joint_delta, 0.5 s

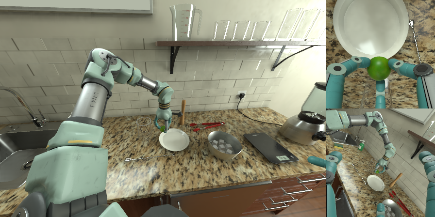R joints 53 33 0 123 -91 92 -127, 381 -113 403, 2 100 -7, 100 -2 1, 142, tips 0 -82 147, 71 41 147, -71 41 147. L joints -48 139 23 95 -75 66 -119, 501 370 113, 0 0 -100, -58 -81 0, 39, tips 0 24 146, 25 -15 146, -25 -15 145. Torso joints 407. Camera 97 56 556, 67 54 -51, 62 -78 0

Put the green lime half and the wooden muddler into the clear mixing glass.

R500500499499500500499500 L650454404448514634529486t500489495i486508494m513508495
